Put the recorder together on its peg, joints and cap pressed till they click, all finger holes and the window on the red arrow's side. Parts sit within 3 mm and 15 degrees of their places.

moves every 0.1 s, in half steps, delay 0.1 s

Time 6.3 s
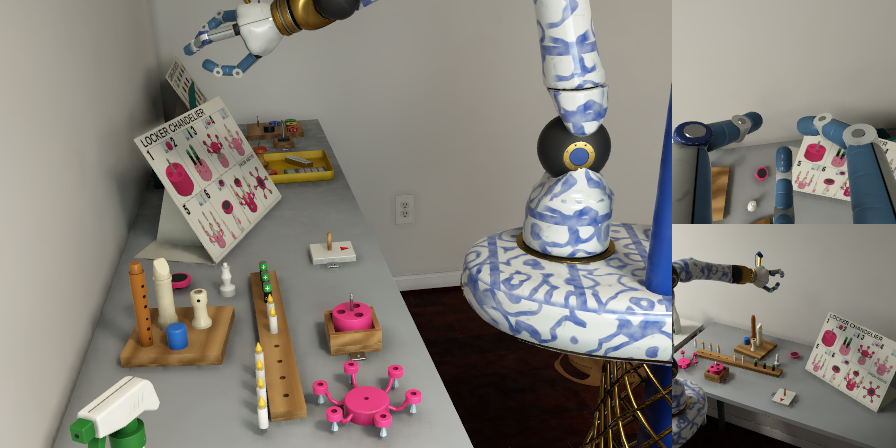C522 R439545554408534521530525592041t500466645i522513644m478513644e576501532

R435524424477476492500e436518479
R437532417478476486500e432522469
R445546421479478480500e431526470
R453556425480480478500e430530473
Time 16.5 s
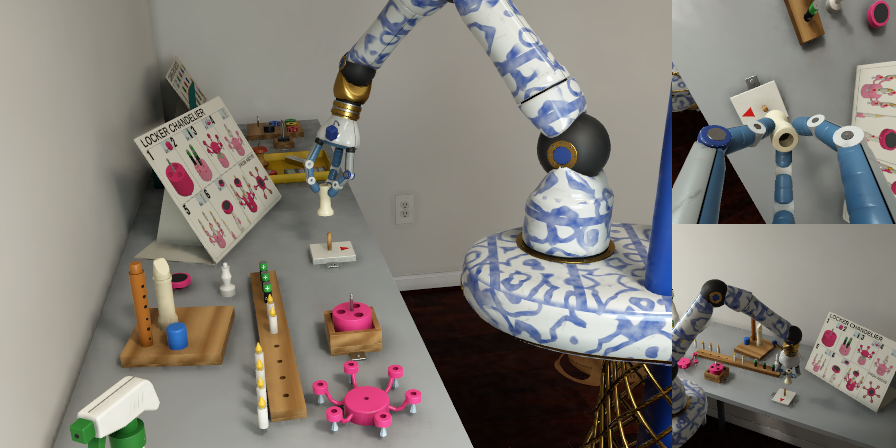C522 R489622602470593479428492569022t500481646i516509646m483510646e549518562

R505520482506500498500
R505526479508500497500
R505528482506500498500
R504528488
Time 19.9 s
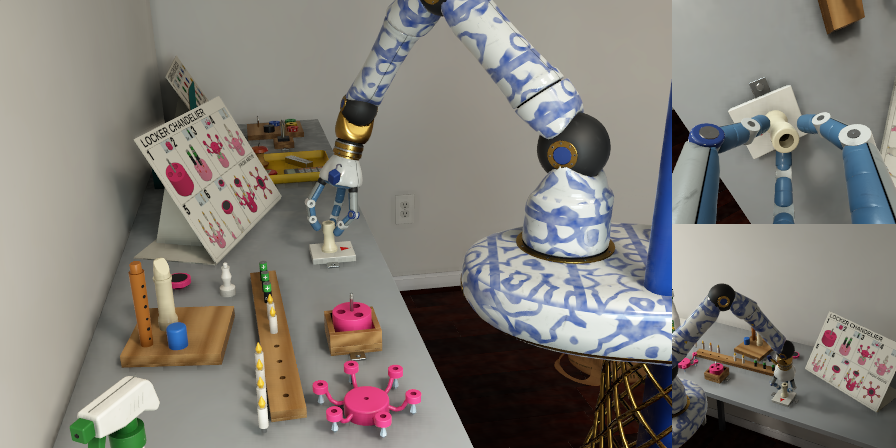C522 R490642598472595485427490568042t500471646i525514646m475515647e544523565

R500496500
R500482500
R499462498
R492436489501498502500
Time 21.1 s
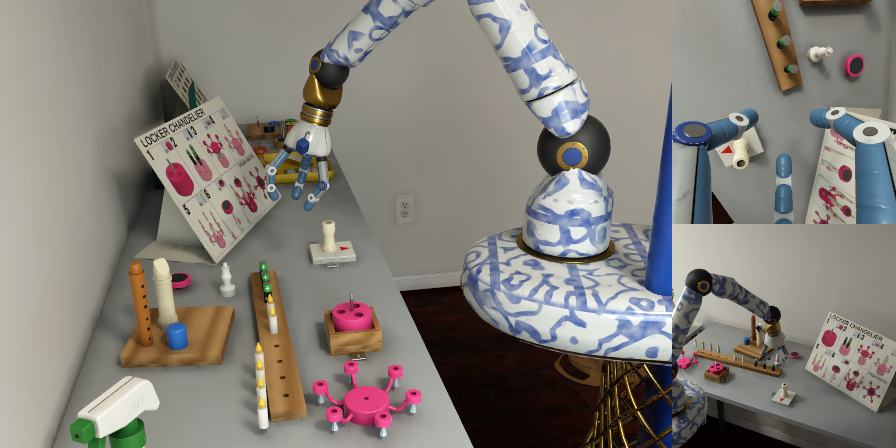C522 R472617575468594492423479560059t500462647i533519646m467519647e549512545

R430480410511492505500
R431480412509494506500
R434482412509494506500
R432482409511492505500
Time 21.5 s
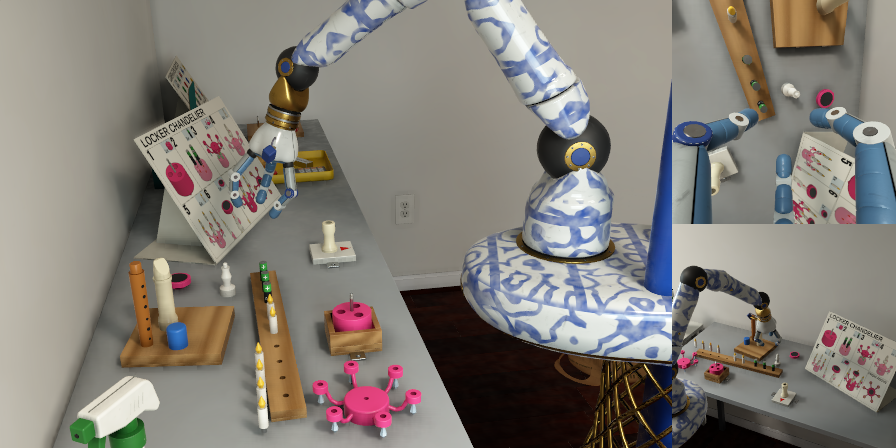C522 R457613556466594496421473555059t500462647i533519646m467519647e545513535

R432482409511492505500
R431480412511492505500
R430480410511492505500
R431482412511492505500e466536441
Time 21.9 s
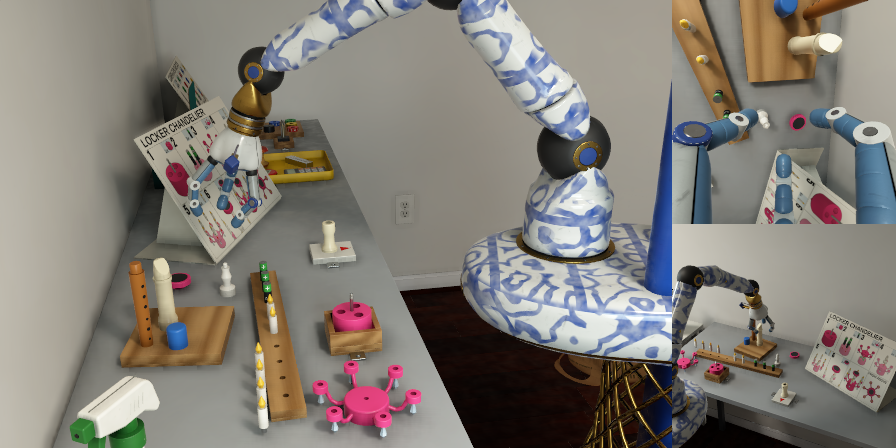C522 R443609537463593501418467548059t500462647i533519646m467519647e539518524

R432484409509494506500
R432486409509494506500
R433492415511492505500
R440500425508494504500
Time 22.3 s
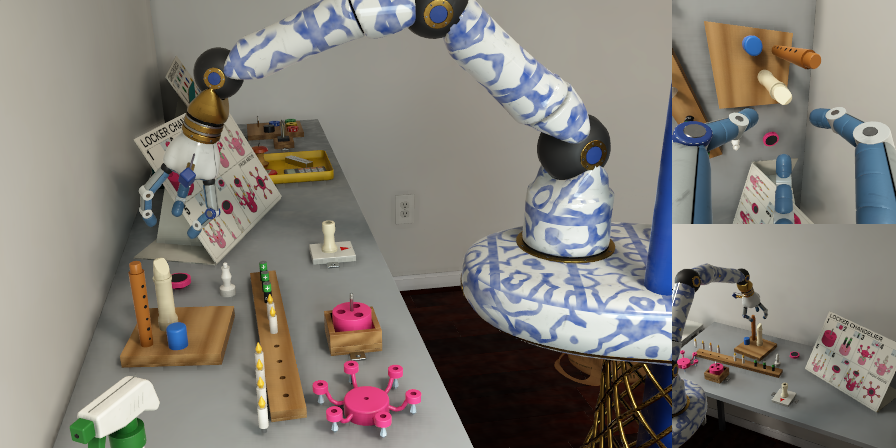C522 R426605515461592507417461540059t500462647i533519646m467519647e529531510

R452508438505496504500
R470514460
R482518478
R493512493
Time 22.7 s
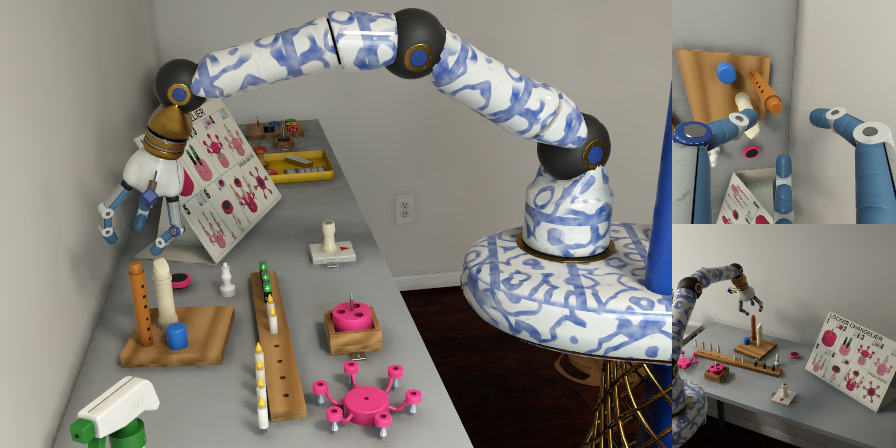C522 R418606504459591509416459536059t500462647i533519646m467519647e524539507

hold
hold
R500498500
R500500500t500504500i497499500m503498500
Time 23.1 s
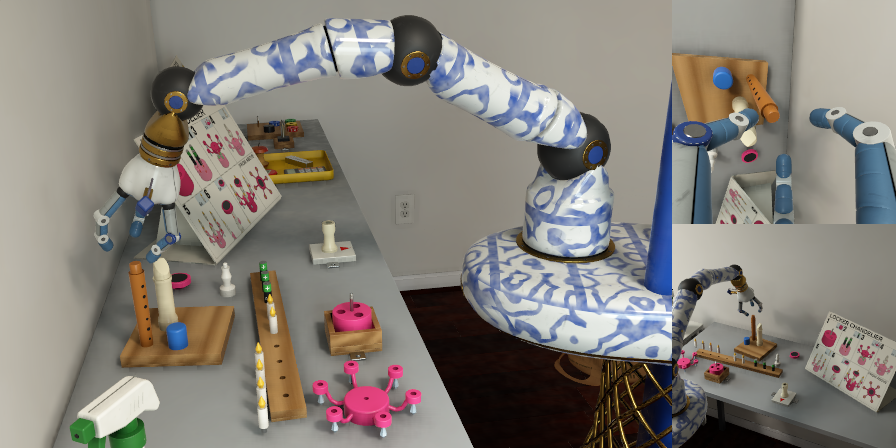C522 R417608503459591509417459536059t500462647i533519646m467519647e523541506

R502510499501500502500t500506500i496498500m505498500
R504522499502500503500m505498500
R506538498t500506500i496497500m505498500
R503548498t500506500i496498500m504497500
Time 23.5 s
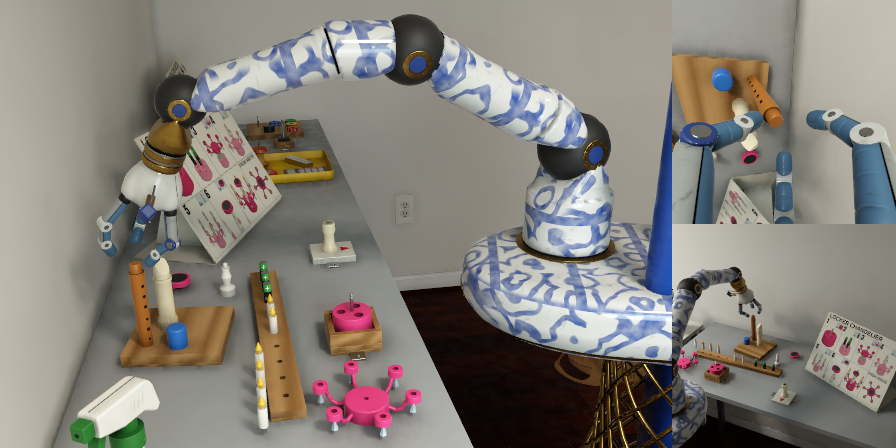C522 R417611503457590509417457536050t500468647i529517646m472517647e523540505

R500552497t500506500i496498500m504497500
R502548499t500506500i496498500m504497500
R502532499t500505500i496498500m504497500
R501522502t500505500i496498500m505497500
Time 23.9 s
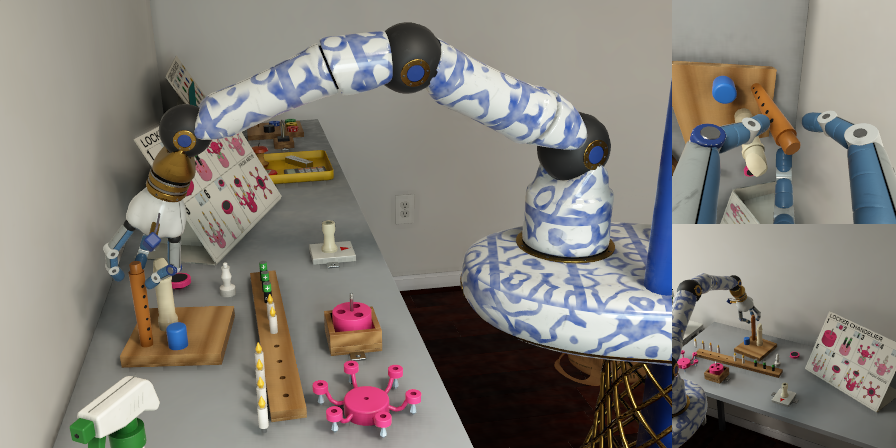C522 R418622503458590510417457536036t500477647i524514646m477513647e522543504

Rt500505500i496498500m505498500
Rt500505500i496497500m505498500
R500498500t500505500i496497500m505497500
Rt500505500i496497500m505497500
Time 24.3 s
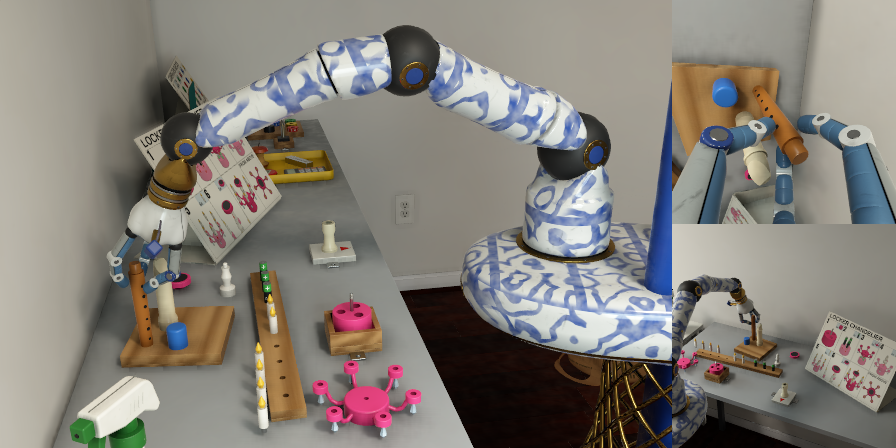C522 R418623503457590509417457536025t500482647i520512646m482511647e522544504

Rt500501500i496498500m501499500
Rt500502499i498499499m503498498
Rt500506497i494497497m508495496
Rt500509496i491495495m511493494
Rt500507497i493496497m509495496
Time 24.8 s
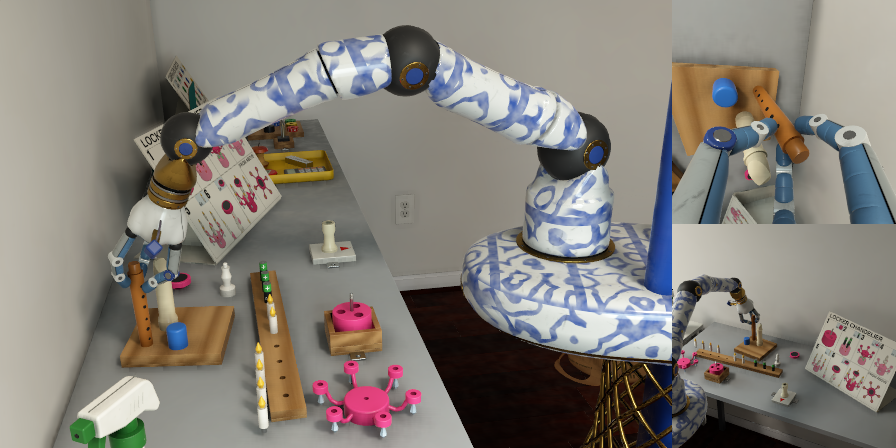C522 R418623503458590509417457536022t500484647i518510647m484510647e522544504

Ri493496497
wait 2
R500486500
R500470500503498500500
R501452502
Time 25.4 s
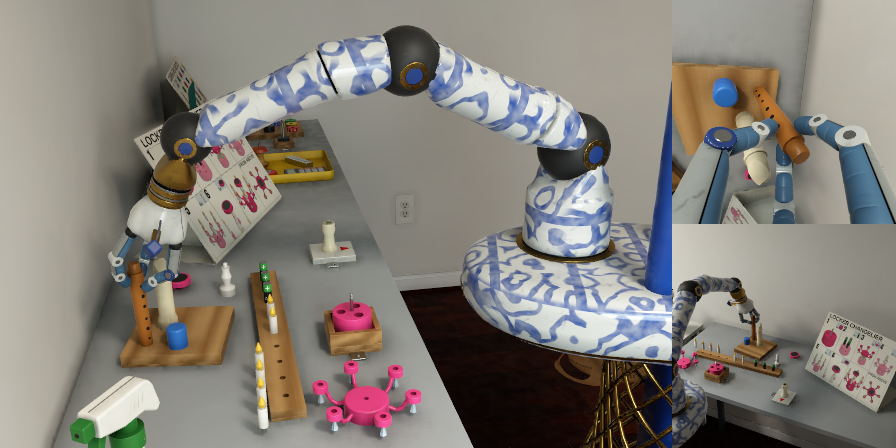C522 R418622503458590510417457536020t500484647i518510646m484510647e522543504

R501438502500496500500
R505418507499490498500
R509402513499486498500
R516398520499484498500
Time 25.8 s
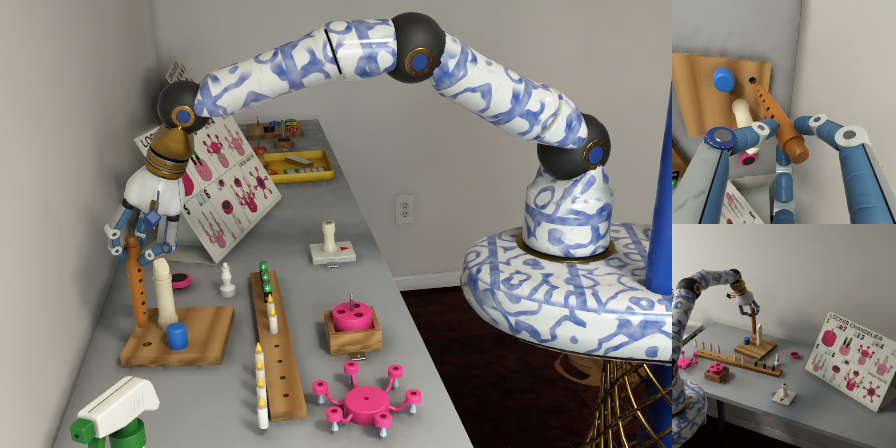C522 R418610503457590508416457532020t500484647i518510646m484509647e524538506

R524398532499482498500t500507497i491495496m510494495
R535408546499482498500t500508496i490495495m511493494
R544424560499482496500t500509496i489495495
R553442573499482496500
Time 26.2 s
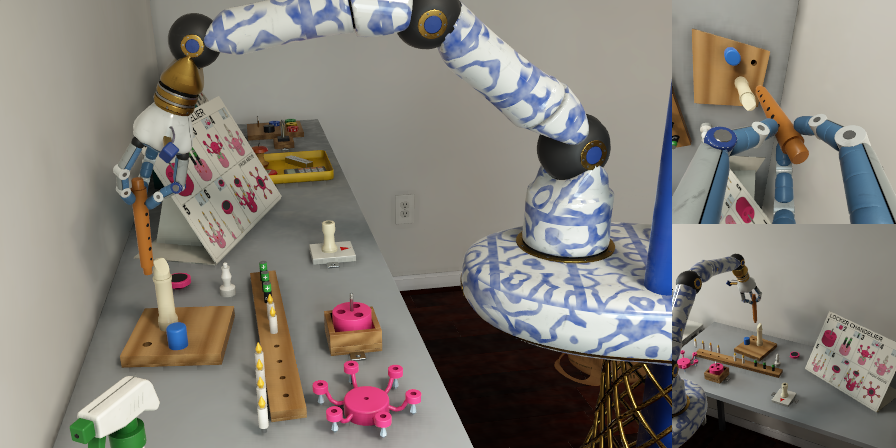C522 R423589509457590502412457522020t500485647i518510646m484509646e531527513

R560464580499482496500
R565484586500482497500
R567498590500482497500
R566504588499482496500
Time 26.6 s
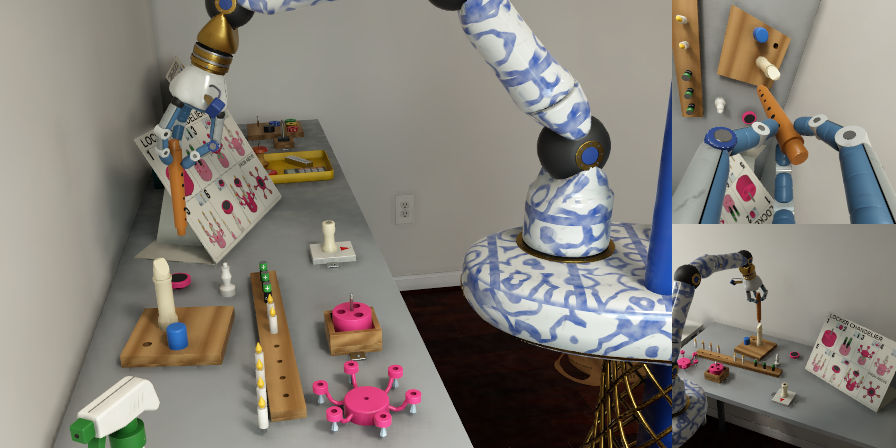C522 R435580526459591497409459510020t500485646i517510646m484509646e542516524

R565506586499482496500
R567508585499482496500
R567508585499482496500
R566508588499482496500
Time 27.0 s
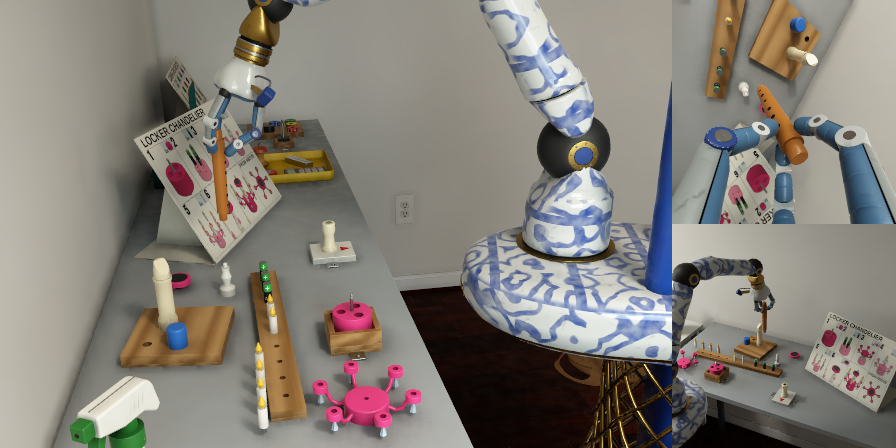C522 R449582544461592491408460497020t500485646i517510646m484509646e552509533

R566508588500482497500
R566506588500482497500i490494496m512495495
R566506588500482497500
R566508588500482497500
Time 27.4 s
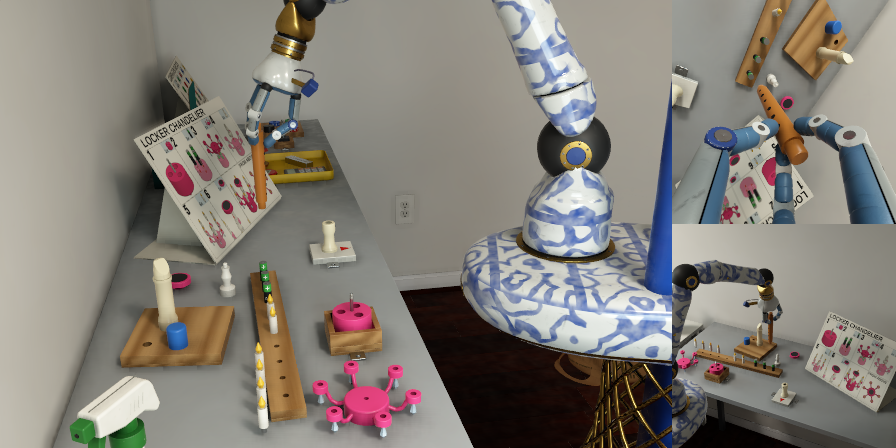C522 R464584563464592486409462485020t500485646i517510646m484509646e559507540

R566512588500482497500
R566514588500482497500e501506526
R563520583500482497500
R560532580500482497500
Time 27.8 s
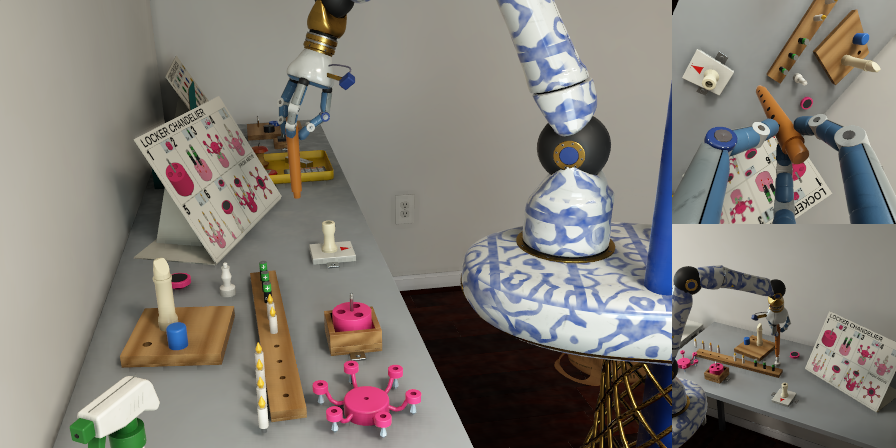C522 R479586583467593482412463471020t500485646i518510646m485510647e561507547

R556542573500484497500
R542552556500488497500
R527556535500492497500
R514548517t500507497i491496496m510494496
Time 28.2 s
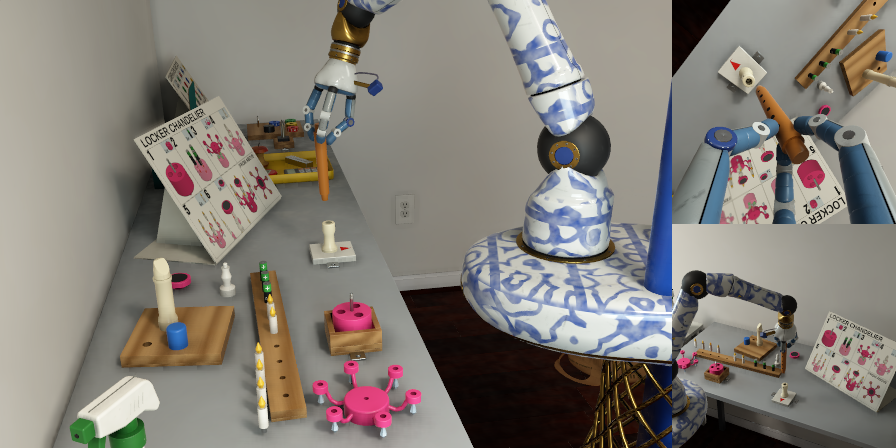C522 R489594596470593479414464463020t500485646i518510646m485510647e560509553

R505534507502498499500t500506497i492496496m508495496
R501516502i492497496
R500504500i493497497
hold
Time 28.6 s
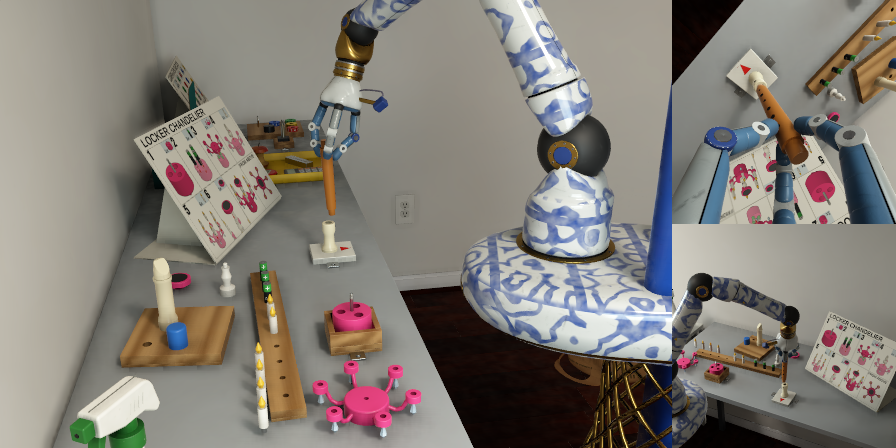C522 R491602599472593478415465461020t500485646i517510646m484509647e558511556

hold
R500506500501500504500
R502512499501500509500
R503514498501500509500
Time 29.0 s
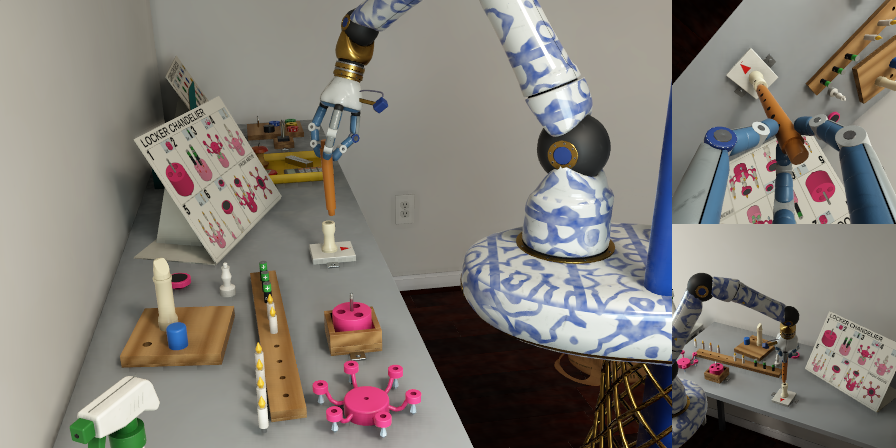C522 R491603599470593479415464460020t500485646i518510646m484509647e558511556

R502514499
hold
hold
hold
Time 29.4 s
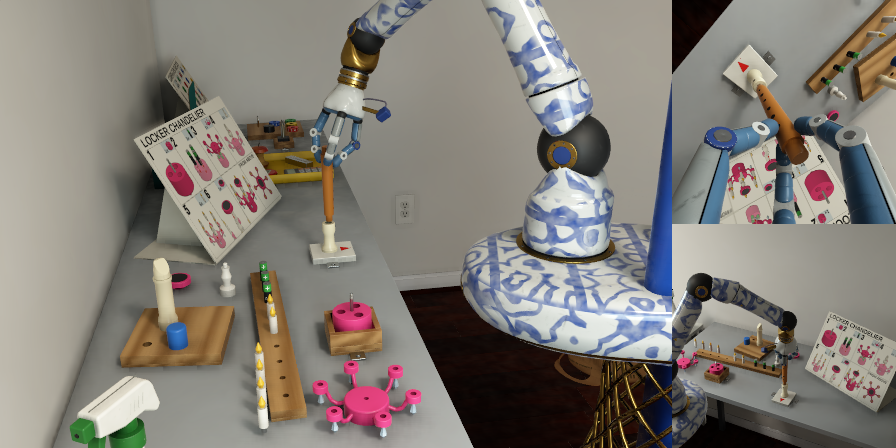C522 R491605598467592479417461460020t500485646i518510646m484509647e559511556

R500500500
R497502500
R497504500
R498506501
R500508500
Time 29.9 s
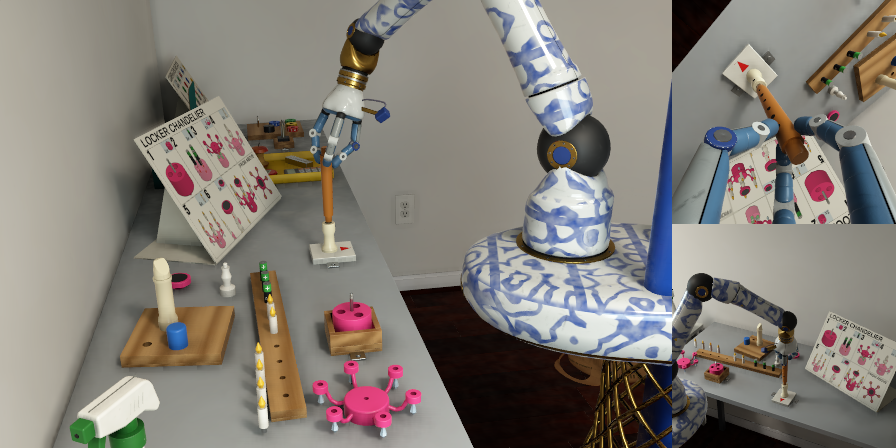C522 R491606598467592479417461460020t500485646i518510646m484509647e558511556

R500510500t500505498i493496497m509497496
R500508500
hold
Rt500506497i491496496m510495495
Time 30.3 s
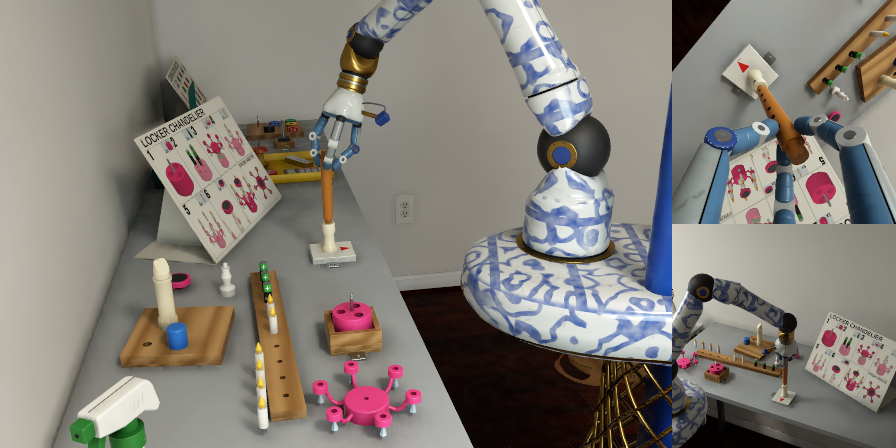C522 R491608598467592479417461460020t500485646i518510646m485510647e558511557

Rt500507497i490495496m511494495
Rt500510496i487493494m514492493
R500508500t500515492i480489489m521488488
R500514500t500517491i478488487m523487486
R499518498
R499520498t500515492i478488487
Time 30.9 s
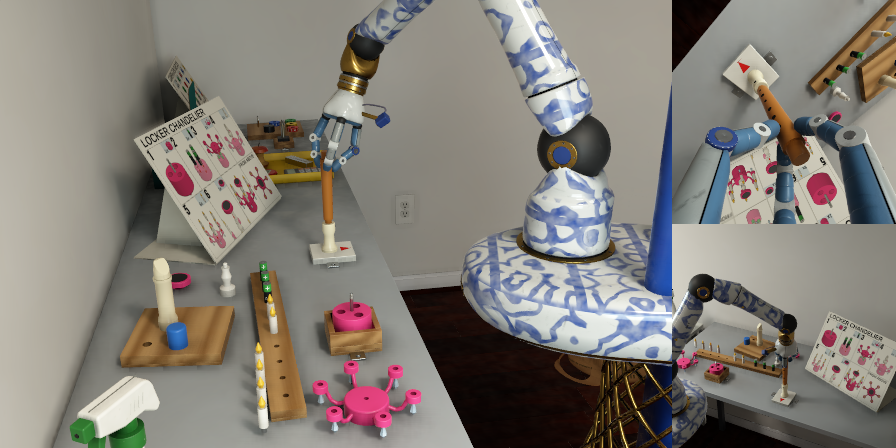C522 R491609599467592479417461460018t500487646i517510646m485510646e557512557

R500522497m523486485
R499524498500500500500m522486486
R497520500
hold
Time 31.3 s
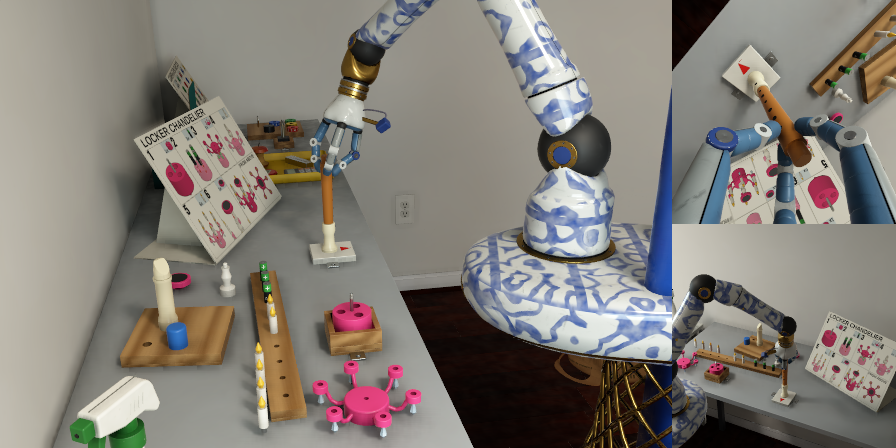C522 R491611598466592480417461460018t500488645i517511645m485511646e557512558

R499516498
hold
R499514498t500511494i484489491m517488490
R499508498t500504498i494496498m506496497
R499500498t500499500i500500501m500500501
Rt500498500i501500500m499500500
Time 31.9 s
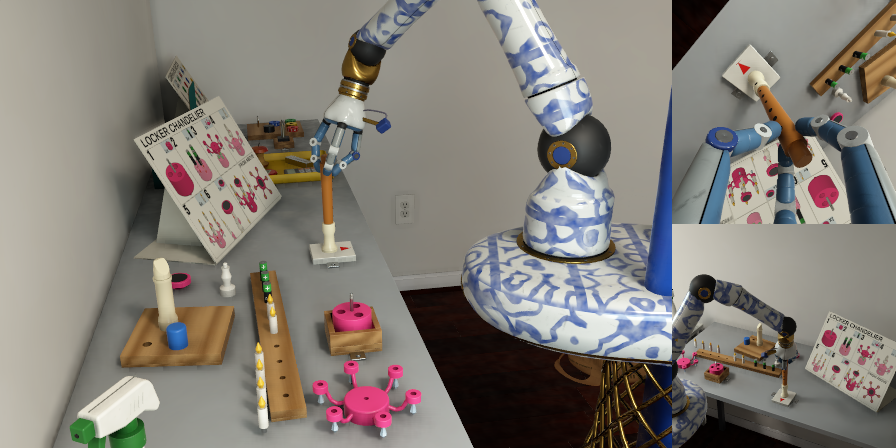C522 R491611598466592479417461460020t500487645i518512646m484512646e557512558

R499500498t500498500i501501500m499500500
Rt500498500i501501499m499501499
Rt500492501i505503500m496502500
Rt500485501i510505500m489505500
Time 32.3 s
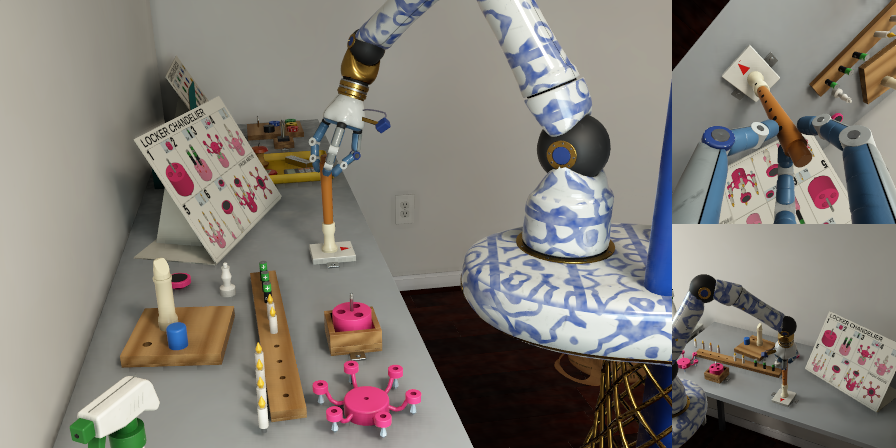C522 R491611598467592479417461460024t500485645i520513646m483512646e557512558

Rt500481501i515507501m486506500
Rt500480501i516508501m484507500
R500496500i511506500
R500484500i504503500
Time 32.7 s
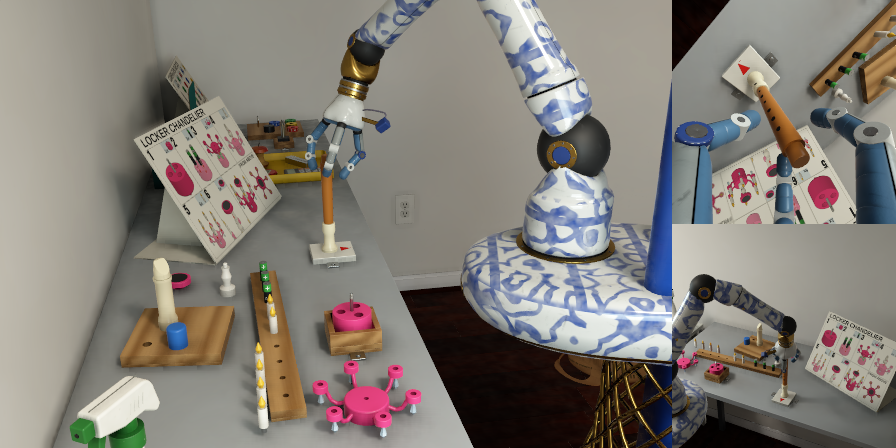C522 R491611598467592479417461460062t500462647i536521647m467519647e557512558

R500464500i499500500
R497438500500502500500i499499500
R493420493497506500500i499499500
R477420470496512498500
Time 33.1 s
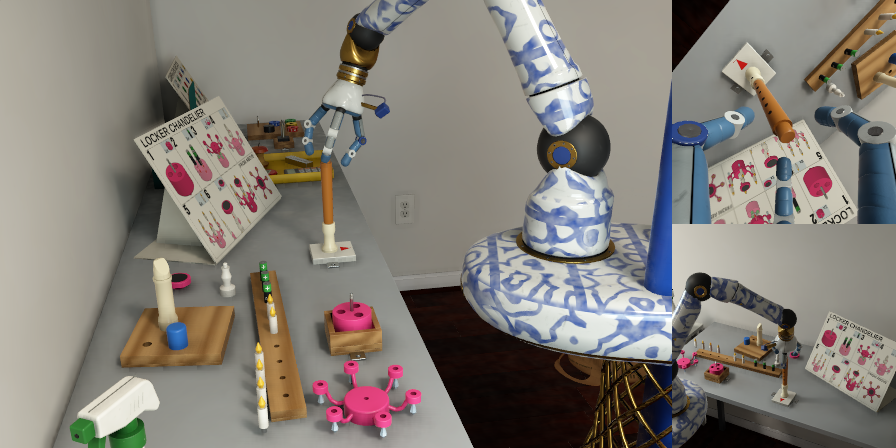C522 R490599598466592480416461462069t500458647i537522647m463521646e561509554

R457434445493518497500
R439460426492522499500
R431482419492522499500
R430498417492522499500
